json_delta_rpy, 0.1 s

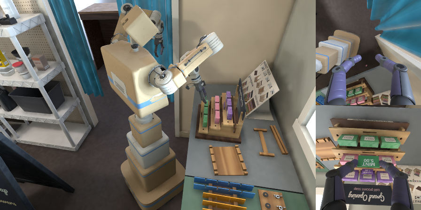R 359 -234 1014, 27 -31 -91, 73 68 -1, 50, tips 0 -33 146, 0 33 147. L 377 318 1136, -1 4 -100, 94 33 0, 34, tips 0 26 146, 0 -25 147. Base. Camera -417 -923 1813, 39 67 -64, 83 -56 -8

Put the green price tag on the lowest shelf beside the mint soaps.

{"right": {"position": {"x": -3.8, "y": 4.4, "z": -23.0}, "rotation": {"roll": -1.2, "pitch": -1.1, "yaw": -0.1}, "grip": 0.28}, "left": {"position": {"x": 0.0, "y": 0.8, "z": -0.2}}}
